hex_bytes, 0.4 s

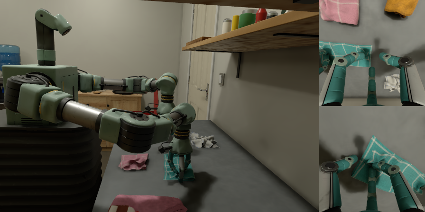R 96 426 790, 0 100 1, -3 -1 100, 28, tips 0 -47 147, 9 5 146, -8 5 147. L 44 329 997, 0 100 0, -57 0 82, 40, tips 0 28 146, 24 -14 147, -24 -14 147. Base. Camera 443, 1 20 98, 100 -4 0

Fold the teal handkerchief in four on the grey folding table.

7F780482D7F381D7FFCCB800800800800800800800800800800800800800800800B7A800800800800800800800800800800800800
